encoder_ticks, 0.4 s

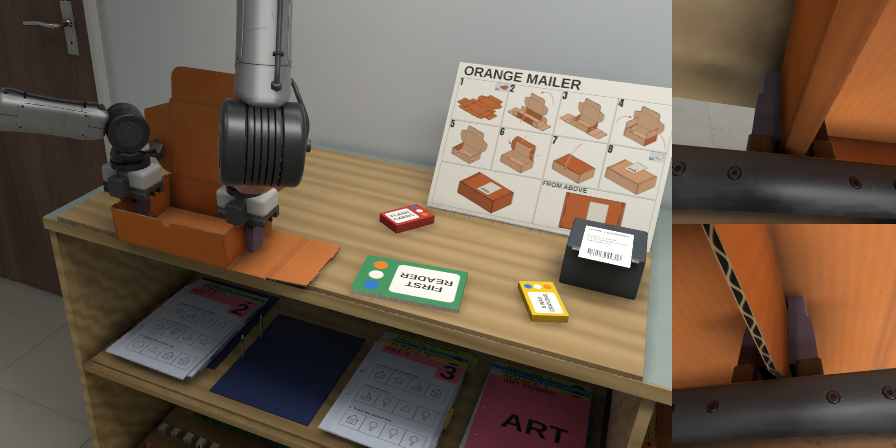R joints -28 13 -32 102 -7 -71 36, 140 -121 825, 4 0 -100, 1 -100 0, 10. L joints -28 14 -37 104 -7 -74 42, 114 108 834, 0 0 -100, 1 -100 0, 9. Torso joints 606. Base. Camera -733 -674 1404, 81 36 -47, 41 -91 2
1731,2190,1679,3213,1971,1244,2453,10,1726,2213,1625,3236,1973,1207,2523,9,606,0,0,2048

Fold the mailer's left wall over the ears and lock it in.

1728,2191,1677,3212,1966,1252,2456,31,1724,2214,1626,3236,1973,1210,2523,0,606,0,0,2048
